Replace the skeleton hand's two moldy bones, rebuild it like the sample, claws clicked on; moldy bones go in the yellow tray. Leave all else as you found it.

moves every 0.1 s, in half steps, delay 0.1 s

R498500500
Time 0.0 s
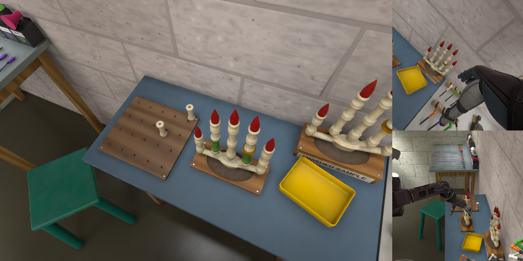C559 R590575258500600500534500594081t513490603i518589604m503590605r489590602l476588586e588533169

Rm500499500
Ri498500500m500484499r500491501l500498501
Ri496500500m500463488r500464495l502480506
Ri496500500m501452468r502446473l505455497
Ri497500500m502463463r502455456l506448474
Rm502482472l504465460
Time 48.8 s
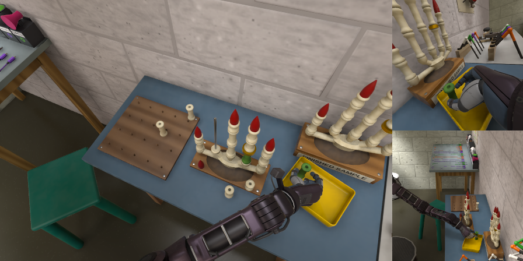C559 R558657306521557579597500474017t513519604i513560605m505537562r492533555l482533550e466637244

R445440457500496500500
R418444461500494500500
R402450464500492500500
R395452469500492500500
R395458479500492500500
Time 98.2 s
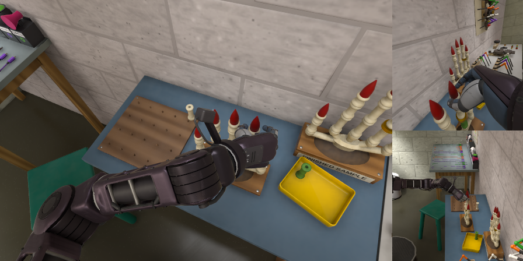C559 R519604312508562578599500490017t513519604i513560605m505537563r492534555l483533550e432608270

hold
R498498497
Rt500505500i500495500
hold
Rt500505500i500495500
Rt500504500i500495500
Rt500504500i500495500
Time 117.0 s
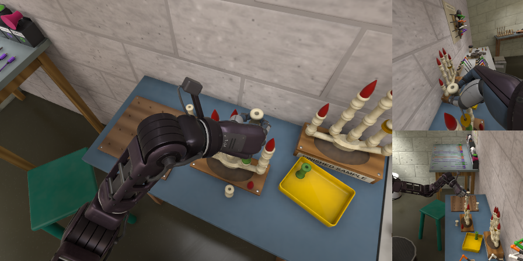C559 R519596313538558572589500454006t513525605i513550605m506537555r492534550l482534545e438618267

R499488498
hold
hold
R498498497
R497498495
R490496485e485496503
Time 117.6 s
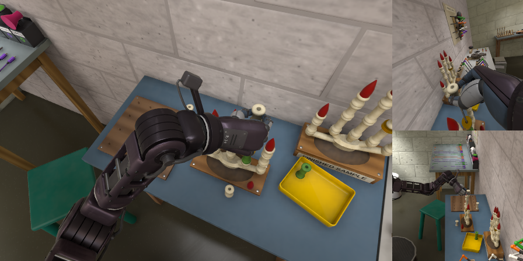C559 R519594312538557573589500454006t513525605i513550605m506537555r492534550l482534545e437616267

R486498471e469496504
R483514446500498500500
R489538430500496500500e483548482
R502570434500494500500e499574467
R516594451500494500500t500508498m500500501
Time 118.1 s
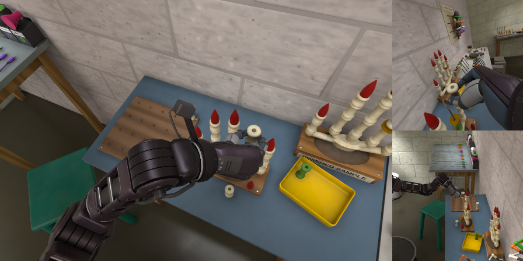C559 R517601300536557574590500456006t513525605i513550605m506537555r492534550l482534545e432624264

R522610464498494501500t500506498
R523612470500494500500t500507498r500501499
R522612471500494500500t500508498i501492498m500500499l500500499
R524612472500494500500t501506499i501495499
R523612473500492500500i501494498
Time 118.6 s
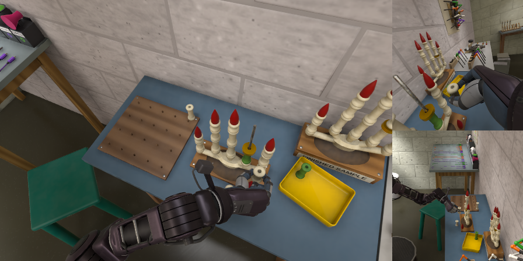C559 R523630293532557576592500461006t513525604i513550606m506537555r492535549l482534545e433643252

R523612473500492500500m499500500
R521612474500494500500i501494498r500500501l500500501
R521606477500496500500t500506498m500500501
R512590485500496500500e507536452
R506572491e504526463
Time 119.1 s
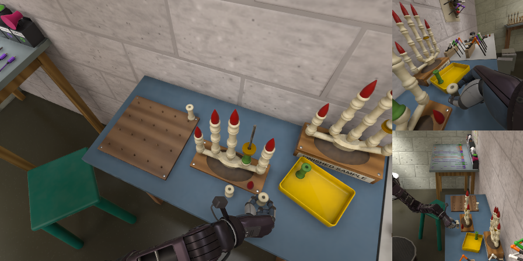C559 R528657287528557577594500466006t513525604i513550605m506537556r492535550l482534545e434655238

R501546497e501514480
R499526498
R497510499
hold
hold
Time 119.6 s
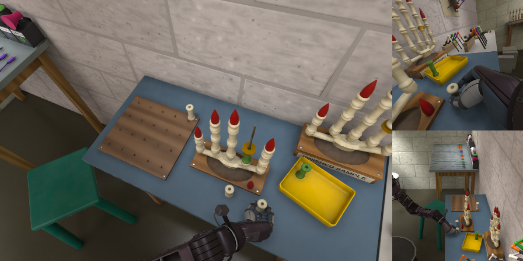C559 R529664287527557577594500466006t513525604i513550605m506537556r492535550l482534545e434657235

hold
Rt500503499i500497499
Rt500500501i500499500
Rt500498500i500502500
Rt500496500i500504500
Rt500493499i500510499m500500502r500500501l500500501
Rt500494500m500500504r500500502
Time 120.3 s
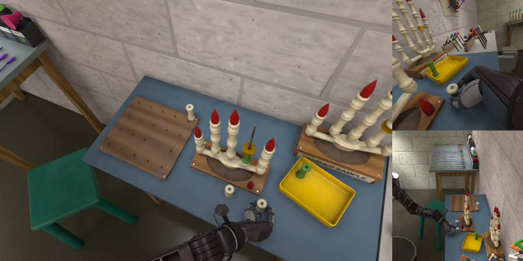C559 R529664287527557577594500466010t512522604i513553605m506537556r492535550l482534545e434657235

Rt500498500i499506500m500500504r500500503l500500501
Rm499500504r500500502l500500501
Rr500500502l500500501
Ri500499500l500500501
Rm500500501l500500501
Rr500499501l500500501
Rr500499502l501499503
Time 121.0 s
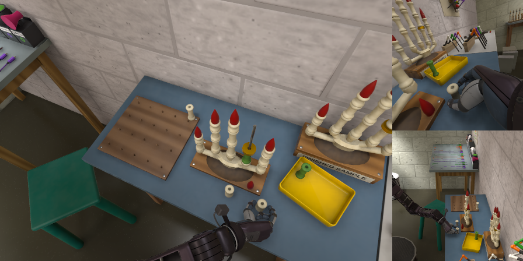C559 R529663287527557577594500466017t512519604i513560605m505536562r492534554l482534549e434657235

R498498497t500496500i500503500r500499502l501499502
R494494487
R489486476t500497500
R484458465
R480430463500502500500
R473406484500506500500
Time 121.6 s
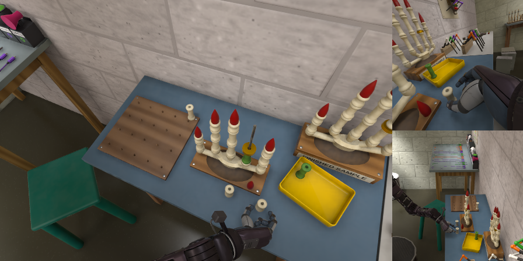C559 R526656281528557577594500466022t512516604i513563605m505537562r492534556l482533550e432657234

R466396518500508500500
R460402555500510500500e488456561
R460418580500510500500e491456554
R462436595499508498500e486452555
R471448597500506500500e496454548
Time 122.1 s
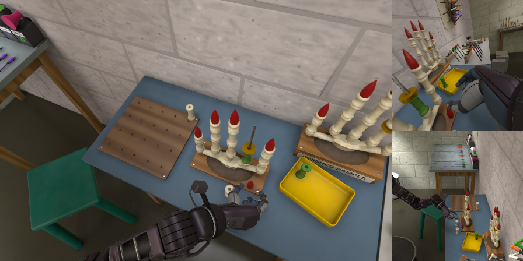C559 R517635294534557575591500459022t512516604i513563605m505537562r492534556l482533550e428647248

R489466589500504500500e518466534
R509484571e530474523
R516496549502500499500
R514496532
R506498516
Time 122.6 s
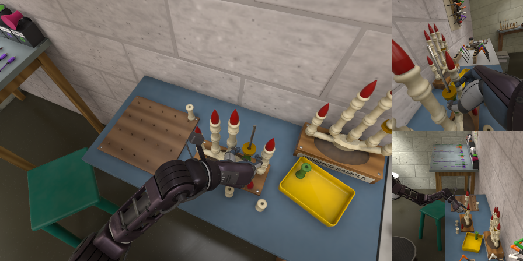C559 R518630311535557574590500457022t512516604i513563605m505537562r492534556l482533550e433640254

hold
hold
hold
Ri500501500
hold
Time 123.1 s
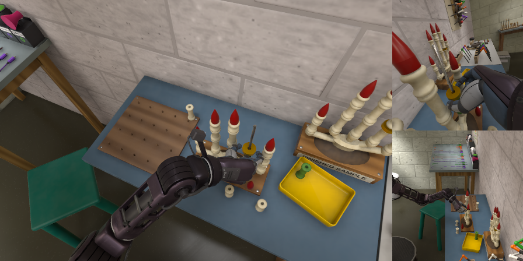C559 R519630312535557574590500457022t512515604i513563605m505537562r492534556l482533550e433640254

R501498497
hold
Ri500502500
hold
hold
Rt500505500i500497500
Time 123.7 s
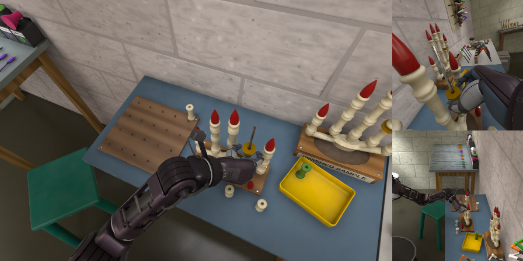C559 R519630312535557574590500457021t512515604i513562605m505537562r492534556l482533550e434640254

Ri500496500
hold
Rt500499500i500496500
Rt500504499
Rt501509498i501493498m500500498r500500498l500500498
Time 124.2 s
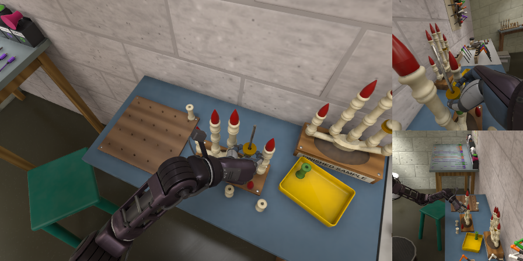C559 R519630312535557574590500457018t512517605i513559605m505537562r492534556l482533550e434640254

Rt501513498i501491498m500500497
Rt501511498r500500497
R498490497t501512498i501490498m500500497l501500498
R499472498m500500497r500500498
R499444498t501512497i501489497r500500498l501500498
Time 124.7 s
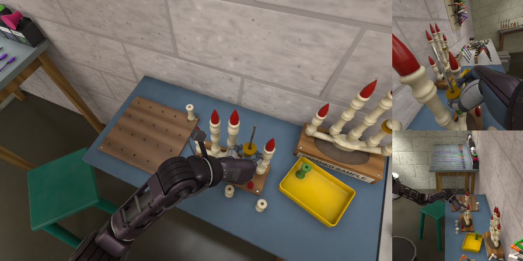C559 R519629312535557574590500457015t512520604i513558605m505537558r492534553l483533547e434639255

R499416498m500500497r500500498l500500498
R499398498r500500498
R499388498m500500498r500500498l500500498
R499402498
R499424498m500501498r499500498l500501499
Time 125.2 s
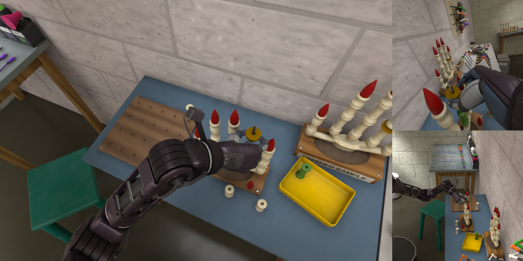C559 R519607312535557574590500457015t512520604i512558605m505537555r492534550l483533545e437625264

R499454498
hold
R496494498
Rr500501499l500501499
hold
hold
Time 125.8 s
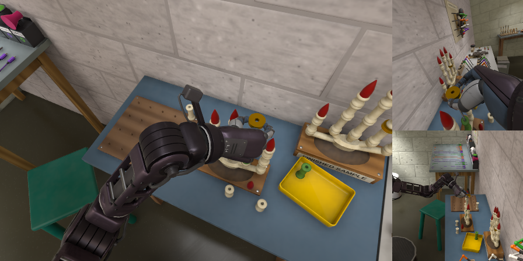C559 R519599312535557574590500457016t512520604i512558605m505538553r491535548l482535543e438621265

hold
R493498486e488500501
R486500468r500501499e475500502
R486514442e482526491
R492534426500498500500e494550477
R507566431500494500500
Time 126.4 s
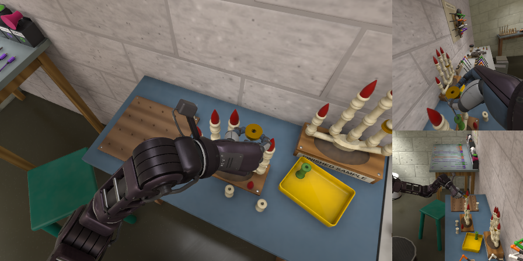C559 R517602302535557574590500457016t512520604i512558605m505538553r492536547l482535543e434626263

R518594445500492500500
R526610459498494501500
R527612465498494501500
R527612468500494500500
R526612466500494500500
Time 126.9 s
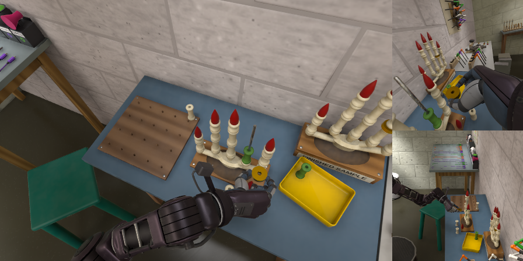C559 R523629292530557576593500463016t512520604i512558605m505538553r492536547l482535543e435644251

R527610468500496500500e506558433
R524606472500496500500
R516590480
R507572488500498500500
R499548496
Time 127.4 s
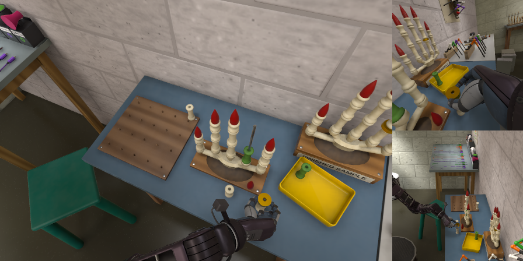C559 R528653286528557577594500466016t512520604i512558605m505538553r492536547l482535543e435655237

R499528498
hold
hold
R497500499
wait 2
Rt500506499i501494499
Rt499500500i500499500
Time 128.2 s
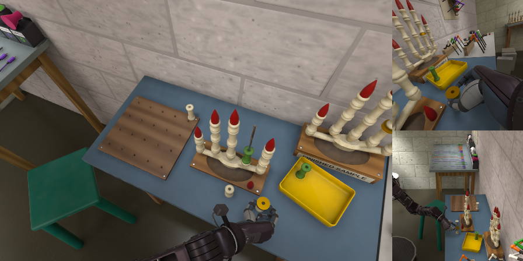C559 R528657286528557577594500466017t512519604i512559605m505538553r492536547l482535543e434656236

Rt500498500i500502500
Rt500496500i500504500
hold
Rm500500501r500500501l500500501
Rt500498500m500499504r500500503l500500502
Ri500501500m500498506r500499503l500499502
Rm500499506r500499505l501498505
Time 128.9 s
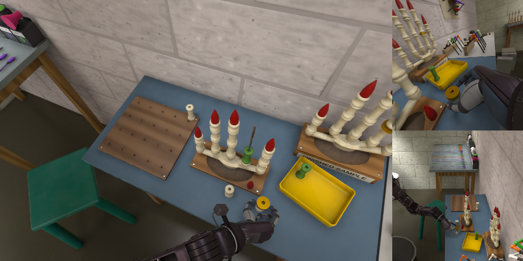C559 R528657286527557577594500466022t512515604i512563605m505537555r492535549l482535544e434656236

Ri500501500m500500505l500499503
Rm500501504r500500503
Rr500500502l500500501
Rl500500501
Rr500500502
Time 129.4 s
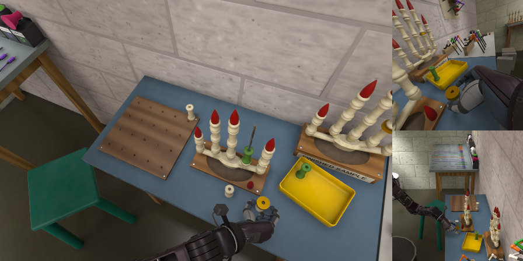C559 R528657286528557577594500466023t512515604i512564605m505537562r492534554l482533548e434656236

R496494491l500500501
R492488481
R488478472r500499501l501500501
R486468468
R489466473
R493472483
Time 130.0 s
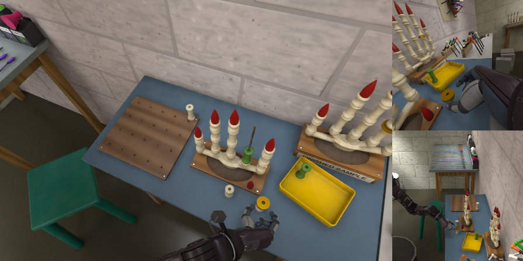C559 R526653281528557577594500466023t512515604i512564605m505537562r492534556l482533549e433657234

R497482492
hold
R497498499
hold
hold
R493492514500502500500t500502500i500498500
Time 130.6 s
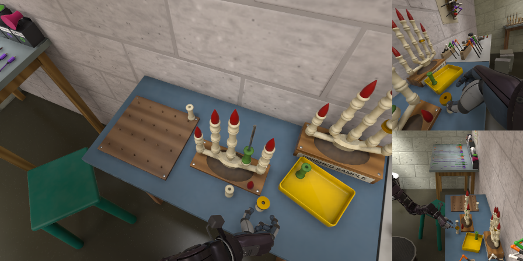C559 R525650279528557577594500466023t512515604i512564605m505537562r492533556l482533549e434657234

R483482533500506500500t501507499i501494499m500500499r500500498
R471470560500510500500t500502500i500499500m500499500r500500499e472470548
R457460584500514500500t501506500i501495500m500500499e474466548
R454452600500516500500t500500501i500500501m500500501r500500501e486466543
R459452602499514498500t500505499i500495499m500500499r500501500e501466540
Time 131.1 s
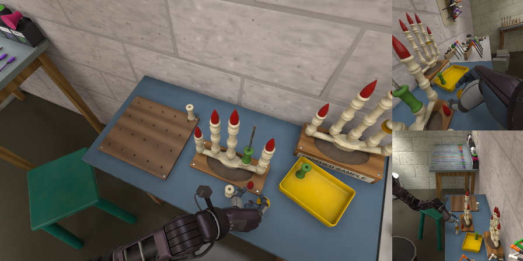C559 R518642295534557574591501458015t513520604i513559605m505536562r492533555l482533549e429650244

R484466588499510498500t500501500i500498500m500500501e521470534
R507482572t500499500i500501500r500500501e530470531
R518494548r500500501e529476522
R514498532
R507498514
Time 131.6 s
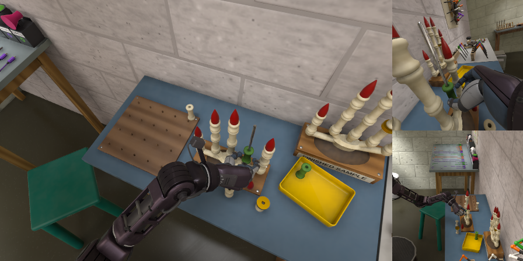C559 R519638312538558572589500454016t513520604i513560605m505536562r492534556l482533549e434643251

R501498504t500499500
hold
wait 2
Rt500505500i500496500
hold
hold
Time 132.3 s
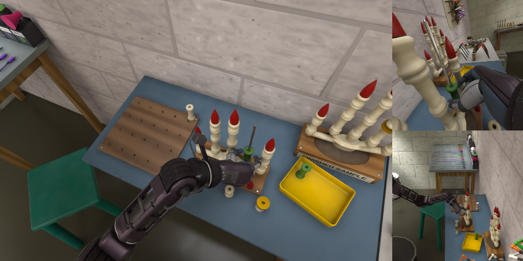C559 R519638312538558572589500454014t513521604i513559605m505536562r492534556l482533549e434643252

Rt500504500i500496500
Rt500503500i500496500
Rt500503500i500496500
Rt500504500i500496500
Rt499500500i500499500
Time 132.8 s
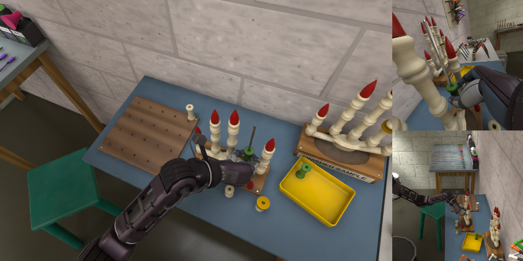C559 R519638312538558572589500454007t513525605i513554606m505536562r492534556l482533549e434643252

Rt500504499i500495499m500500499r500500499
Rt501509497i501491497m500500497r500500497l500500498
R499496498t501512496i501489496
R499484498m500500497
R499466498t501512497i502489497m500500497r500500498l501500498
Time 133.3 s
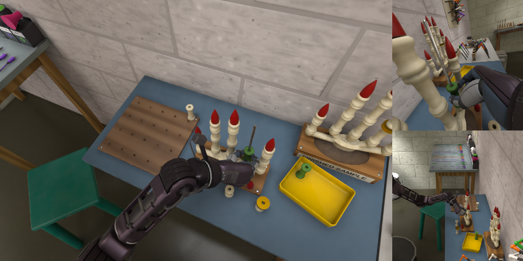C559 R519637312538558572589500454005t513527604i513552605m505537560r492534553l482533548e434642252

R499438498r500500498
R499414498m500500497r500500498l501500498
R499400498i502489496r500500498l500500498
R499398498
R499396498m500500498r500500498l500500498
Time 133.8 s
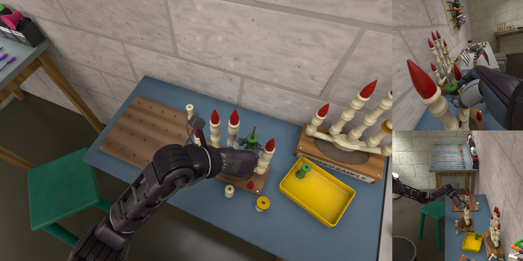C559 R519617312538558572589500454004t512527604i514552605m505537556r492534550l482533545e436632259

R499398498
R499398498e511430534
R499404498m500501498r500501498l500501499e499426532
R498424497e497440524
R498448497e492454517
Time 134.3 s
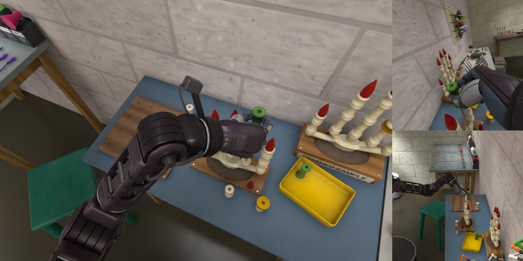C559 R519593312538558572589500454005t513527604i514552605m506538553r492534548l482534543e438616267

R499474498
Rt503511496r499501499l500501500
hold
hold
R491498487
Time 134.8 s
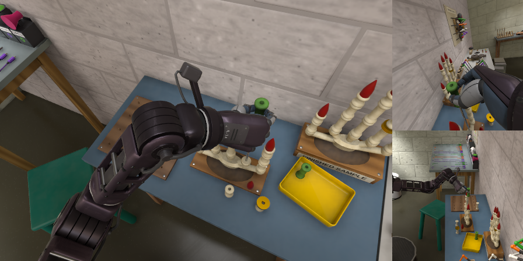C559 R519590312538558572589500454005t513527604i514552605m506538553r491535547l482535543e437612269

R487496473e477502501
R494496448e473496503
R508502430501500502500e479490504
R532528428e496500501
R549556441499498503500
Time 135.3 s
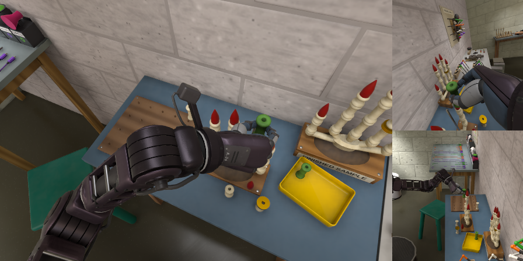C559 R521592300537557573589501454005t514527604i514552605m506538553r491535547l482535543e433612269

R560576460499498503500
R558586476
R554592488501498502500e542560469
R552592494e540558466
R550594503499498503500e537548468
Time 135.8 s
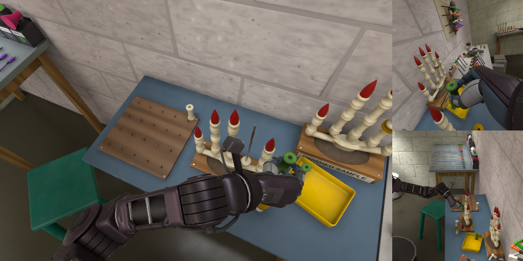C559 R534611295535558574590502456005t514527604i514552605m506538553r491535547l482535543e440621265

R549596508
R545594513501498502500
R543594517501498502500
R539590519
R534580518501498502500
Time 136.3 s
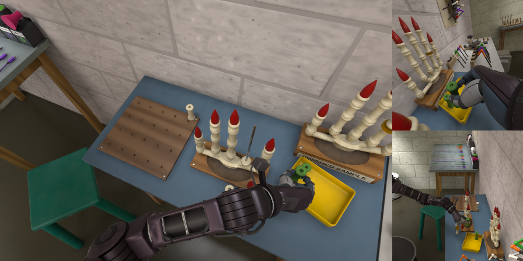C559 R547638298532559574590504457005t514527604i514552605m506538553r491535547l482535543e450632256

R524558515
R514538507
R505516504
hold
R499498498498500501500
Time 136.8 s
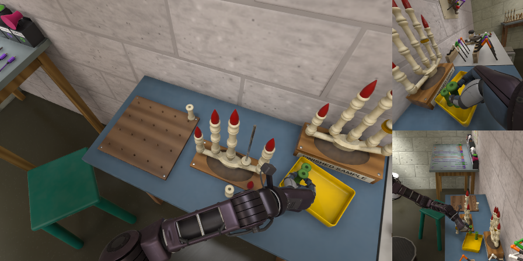C559 R551647301531558575591505458005t514527604i514552605m506538553r491535547l482535543e453634254

hold
R499498498500500500500
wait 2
R498508497500500493500
R498522494499500488500
R498542494
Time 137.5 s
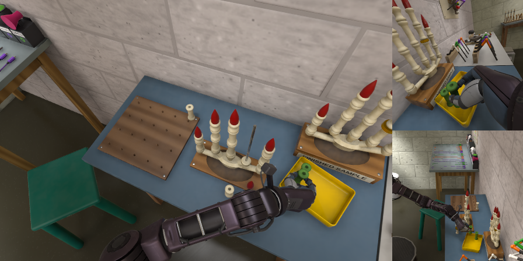C559 R551649301533558574591502458005t514527604i514552605m506538553r491535547l482535543e453636253

R498554497
R497546499
R497528499
hold
R498502497
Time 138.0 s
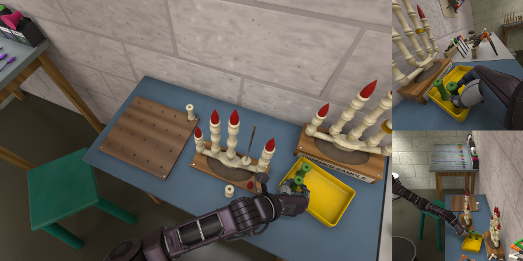C559 R551659300534557574591500458005t514527604i514552605m506538553r491535547l482535543e453639250

hold
hold
Rt500511497r500501500
Rt500505499i500494499
Rt501500500i500499500r500499500
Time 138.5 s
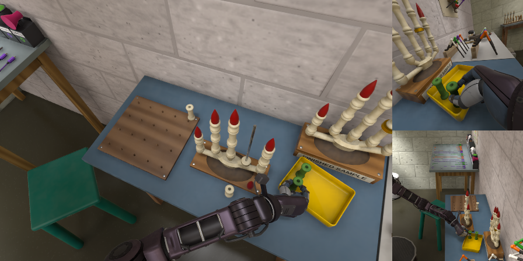C559 R551659300534557574591500458005t514527604i514552605m506538553r491536547l482535543e453639250

Rt500498500i500502500r500499500
Rt500496500i500504500
Rt500494500i500507500m500499502r500500501l500500501
R497498499t499494500m500500505l500498504
Ri499504500m500500505r500499505l500499503
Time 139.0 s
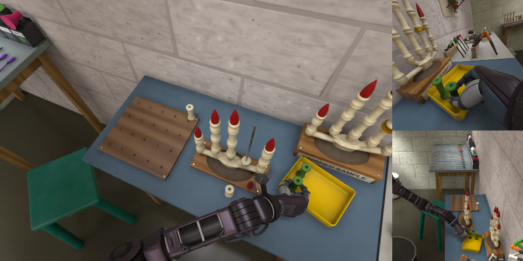C559 R551659300534557574591501458013t514522604i514557606m506537554r491535548l482535543e453639250

Rm500500505r500499504l501498505
Rm500500504
Rm500499504r500500502
Rr500500502
Rl500500501
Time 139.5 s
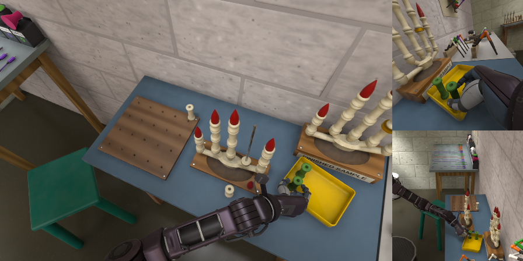C559 R551659300534557574591500458017t513519604i513560606m506536562r492534554l482533549e453639250

Rr500500502l500500501
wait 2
R494494487r500500501
R486484476
R473464463
R455448458499498498500
R423454464500494500500
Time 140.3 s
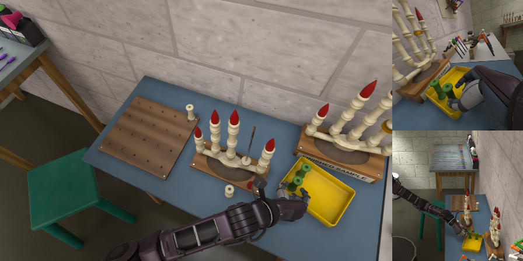C559 R548654295534557574591500458017t513519604i513560606m506536562r492534555l482533550e447642249

R396470473500492500500
R380480486500492500500e404532482
R379480494500490500500e414536468
R380478508500490500500e431540455
R381476519500490500500e443538451
